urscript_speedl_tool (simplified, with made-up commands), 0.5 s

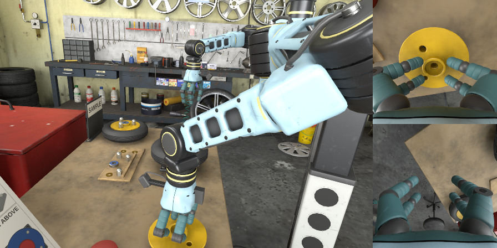R 36 255 1047, 0 100 0, -49 0 -87, 58, tips 18 -37 131, 19 37 131, -19 37 131, -19 -37 131. L 2 400 414, -1 100 0, 31 0 95, 34, tips 19 25 109, 19 -25 109, -19 -25 110, -19 25 110. Base. Camera 426, 2 34 94, 100 -5 0

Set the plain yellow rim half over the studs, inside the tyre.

right: speedl(in_tool([0.000, 0.001, 0.001, 0.00, 0.00, 0.00]), a=5)
right: rq_move(122)
right: set_thumb([0.000, 0.000, 0.000])
right: set_index([0.000, 0.000, 0.000])
right: set_middle([0.000, 0.000, 0.000])
right: set_ring([0.000, 0.000, 0.000])
left: speedl(in_tool([0.001, -0.001, 0.010, 0.00, 0.00, 0.00]), a=5)
left: rq_move(181)
left: set_thumb([0.001, -0.005, 0.000])
left: set_index([0.000, 0.005, 0.000])
left: set_middle([0.000, 0.006, 0.000])
left: set_ring([0.000, -0.005, 0.000])
set_base([0.000, 0.000, 0.000])
